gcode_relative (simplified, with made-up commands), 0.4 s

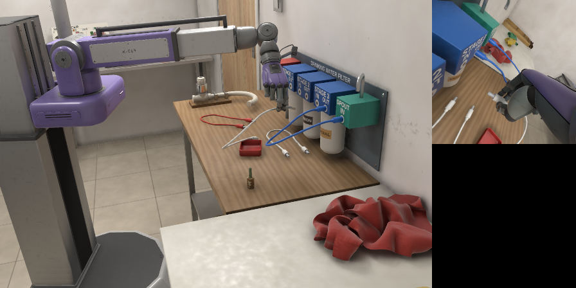R 729 -104 983, 0 0 -100, 17 -99 0, 9, tips 16 37 121, 23 61 123, 6 60 123, -8 28 64, -17 31 57. Base. Camera 637 -1328 1415, -9 91 -41, 100 7 -6

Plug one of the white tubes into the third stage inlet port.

G91 G1 X44.9 Y-8.1 Z8.4 A-0.1 B-0.8 C1.8 S0.0
